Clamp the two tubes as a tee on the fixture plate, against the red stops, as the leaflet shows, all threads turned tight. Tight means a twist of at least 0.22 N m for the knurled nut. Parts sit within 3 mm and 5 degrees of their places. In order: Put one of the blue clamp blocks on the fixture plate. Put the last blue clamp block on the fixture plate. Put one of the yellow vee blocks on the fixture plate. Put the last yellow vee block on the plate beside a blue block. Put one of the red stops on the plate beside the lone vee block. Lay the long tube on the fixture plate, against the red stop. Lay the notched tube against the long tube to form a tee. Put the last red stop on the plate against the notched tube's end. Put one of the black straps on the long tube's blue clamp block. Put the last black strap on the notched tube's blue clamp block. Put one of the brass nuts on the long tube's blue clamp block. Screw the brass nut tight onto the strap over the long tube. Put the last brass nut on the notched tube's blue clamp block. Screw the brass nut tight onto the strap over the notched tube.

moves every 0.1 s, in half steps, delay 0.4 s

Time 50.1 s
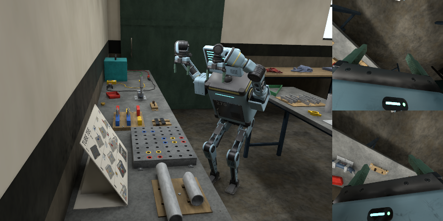C519 R539593758499600500579501438110e541567830 L593592693499600500579500439110e660574683

hold
R500496500 L500496500
R501488501e501490501 L501488501e502486504
R501476501e501476501 L501474501e503474506
R501464501e503464503 L501462501e503462508
R501456501e504458501 L500456503e502456510
R501448501499500501500e507454498 L499448501499500501500e500452514
R500446500e508454500 L500448500e499454516
R500452500e507456498 L501452499e500456514
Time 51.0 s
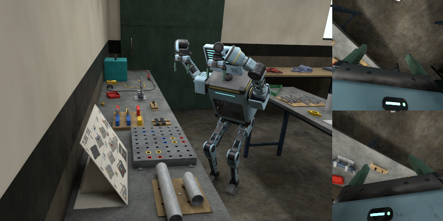C519 R539588759499600500579501439110e541563830 L593587693499600500579500439110e660569685

R500458500e504460498 L500458500e500458511
R500458500e504460498 L500458500e499460510
R500460500e506460500 L500462500e500460508
R500460500e506460500 L500460500e499460510
R500462500e506460500 L500460500e499460510
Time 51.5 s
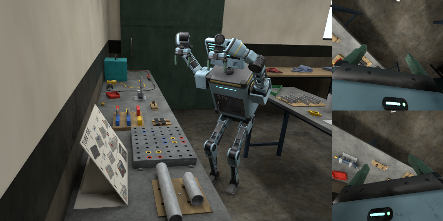C519 R539575759499600499579501438110e543551830 L593573693499600499579500439110e660557689

R500462500e504460501 L500462500e500460508
R500462500e503460500 L500462500e502460507
R500460500e504458501 L500458500e500458508
R500456500e506456500 L500456500e499458510
R500456500e506456500 L500458500e499458510
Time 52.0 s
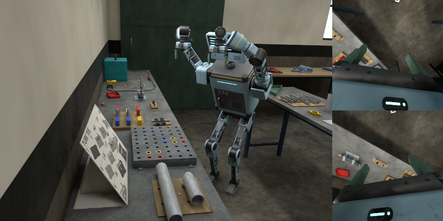C519 R539565759499600499579501439110e545542830 L593563693499600499579500439110e660548691

R500460500e504456501 L500462500e500460508
R499462499e506456503 L500460500e500458508
R499464499e504456501 L499462499e500460508
R499470499e503456503 L499470499e502462504
R499482499501500499500e501464501 L497484497e503472500
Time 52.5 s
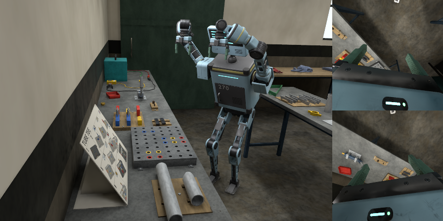C519 R539552759499600499579501439110e546528830 L593551693499600499579500439110e660535694

R497494497e499482499 L496496496501500499500e500486500
Le497500500
R499500499 L500500500
hold
hold
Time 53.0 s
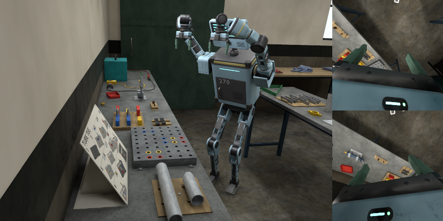C519 R539546759499600500579501439110e547519830 L593545693499600499579500439110e661527694

hold
B501501499
B503503498
B506505497
B508507496
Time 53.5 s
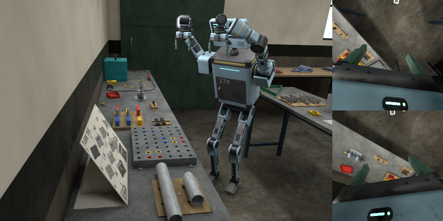C519 R539546758499600500579501439110e547519830 L593545693500600500579500439110e661527694

B511510494
B514512493
B516515491
B518517490
B521519489
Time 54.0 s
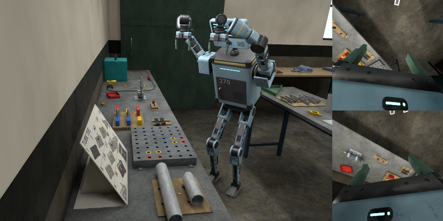C519 R538546756499600500578500438110e547519827 L592545689500600500578500438110e660527690

B523520488
L499500499 B526522486
B528524485
B530526484
B531528483
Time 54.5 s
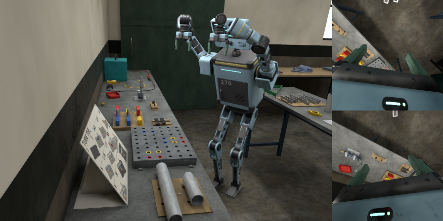C519 R538546746499600500576500435110e550519818 L589545678499600500576500435110e656527676

B534530482
B535531481
B537532480
B539534479
B540535478
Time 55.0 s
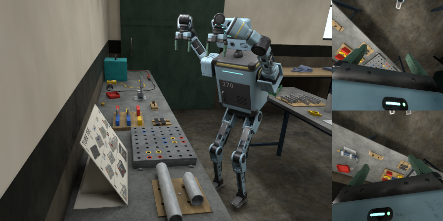C519 R536546732499600500571500430110e552519802 L583545661499600500572500430110e650527655

B541536478
R500500500 B542537477
B543538477
B544538477
B545539476
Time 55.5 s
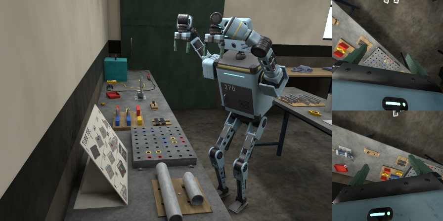C519 R533546714499600500566500425110e554519783 L573545639499600500566500425110e640527628

B545539476
B545539476
B546540475
B546540475
B546539476
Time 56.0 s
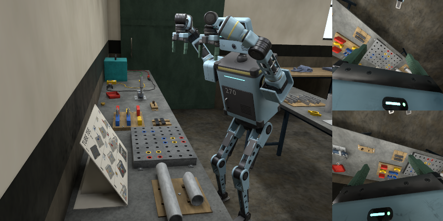C519 R527546694499600500559501419110e555519761 L561545615499600500559500419110e626527599

B545539476
B544539476
B544539476
B544538476
B544537477
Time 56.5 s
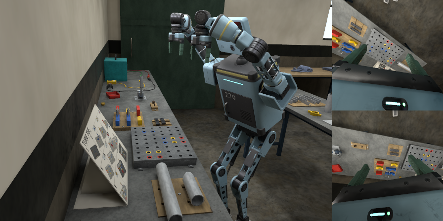C519 R519546673499600500551501414110e553519738 L546545592499600500551500414110e609527570

B542537478
B541536478
B539534478
B538533479
B537532480
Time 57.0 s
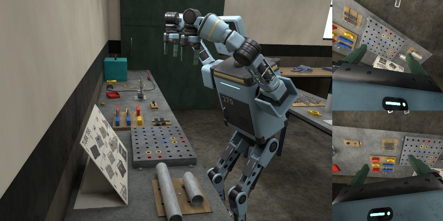C519 R510546655499600500543500410110e549519716 L529545572499600500544500410110e591527544

B534530482
B533529483
B531528483
B529526484
B527524485
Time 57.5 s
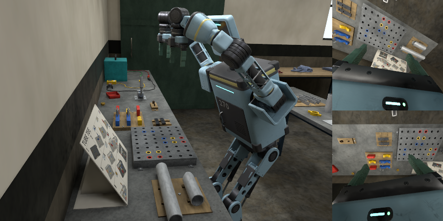C519 R502546641499600500537501407110e546519701 L515545557499600500537500407110e576527526

B525522487
B522520488
B520518489
B518515490
B515513492
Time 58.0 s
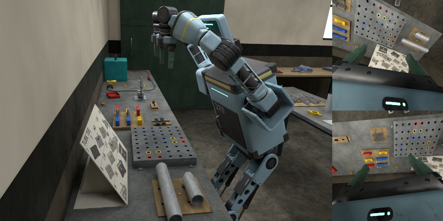C519 R494546629499600500531501405110e541519686 L502545545499600500531500405110e561527510

B513511493
B510509495
B507507496
B505505497
hold
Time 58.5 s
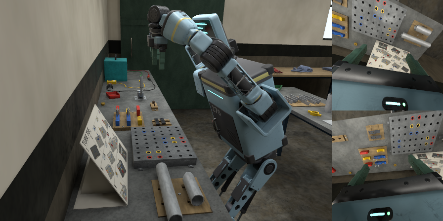C519 R488546622499600500527501404110e537519676 L493545537499600500528500404110e549527499

hold
hold
hold
hold
hold
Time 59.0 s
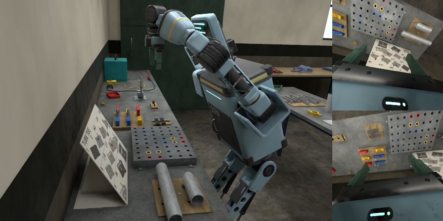C519 R487546621499600500527501404110e536519674 L491545536499600500527500404110e547527497

hold
hold
R509512514500504500460 L508502483
R519526529500510500460 L519504463500496500500
R529540545500516500460 L530512443500492500500
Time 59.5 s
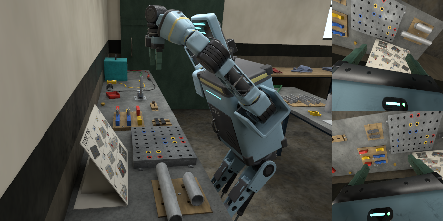C519 R487546621499600500527501404110e536519674 L491545536499600500527500404110e547527497

R538550556500520500460 L537520430500486500500
R544558567500524500468 L539532421500480500500
R545562571500526500500 L542544418500476500500e548516407
R544564573500526497500 L541552420501476499500e550520413
R543566571500526497500e535574570 L539556421501474499500
